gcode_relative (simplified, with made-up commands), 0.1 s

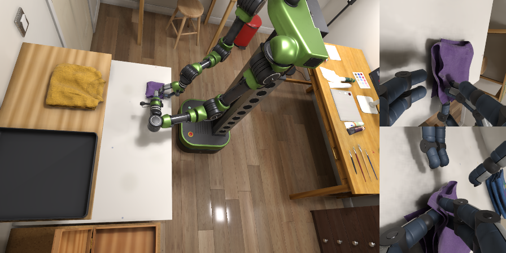R 497 108 838, 83 15 -53, 55 -30 78, 0, tips 0 -7 146, 12 4 147, -12 3 148. L 536 158 861, 0 -73 -68, -4 -68 73, 40, tips 0 29 146, 12 -28 147, -12 -28 146. Base. Camera 644 854 2041, -24 -40 -89, -97 3 25

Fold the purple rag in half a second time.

T1 G91 G1 X-0.8 Y-2.4 Z-0.8 A-1.4 B-0.1 C0.8 S0.5
T2 G91 G1 X0.0 Y0.0 Z0.0 A0.0 B0.0 C0.0 S40.1
